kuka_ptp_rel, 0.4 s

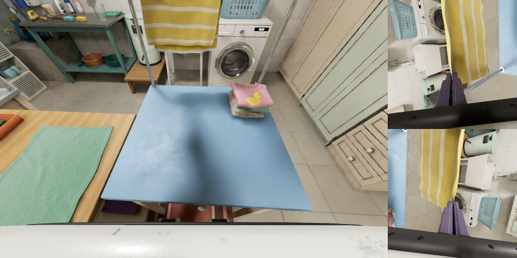R joints 122 3 -102 40 -91 67 -48, 745 -70 1189, 77 3 -64, 64 -6 77, 3. L joints 119 17 -94 46 -93 66 -60, 757 156 1189, 76 -10 -64, -64 0 -77, 3. Torso joints 267. Base. Head 0 52. Camera 145 0 1228, 61 0 -79, 0 -100 0

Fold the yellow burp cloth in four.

R: PTP_REL {A1 1.54, A2 0.69, A3 0.22, A4 1.54, A5 -0.25, A6 0.47, A7 0.81}
R: GRIP(0.0)
L: PTP_REL {A1 1.39, A2 1.14, A3 0.34, A4 2.07, A5 -0.19, A6 0.39, A7 1.20}
L: GRIP(0.0)
